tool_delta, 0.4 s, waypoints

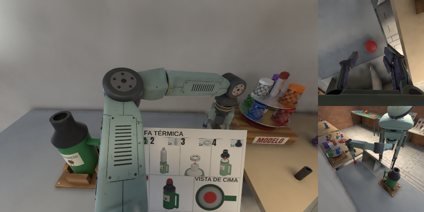R 249 454 410, 0 100 0, 88 0 -47, 69. Base. Camera 574, 0 59 81, 100 0 0

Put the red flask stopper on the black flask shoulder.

R501500580500500500500 B500500500
